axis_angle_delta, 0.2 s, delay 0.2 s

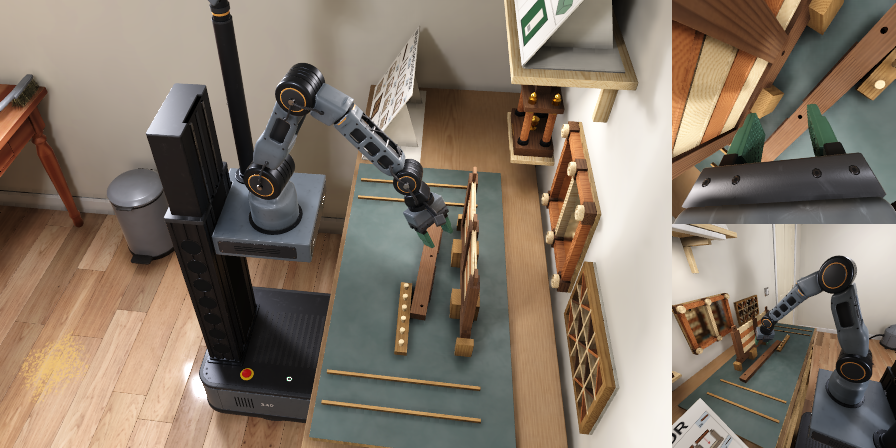R 527 -116 136, 46 -18 -87, -70 -68 -23, 54. Base. Camera 459 -1241 1322, -12 69 -72, 99 14 -3

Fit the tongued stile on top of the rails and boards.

position: -0.6 4.4 -4.3; rotation: 0.42 0.37 -0.83 42.9
base: 0.0 0.0 0.0
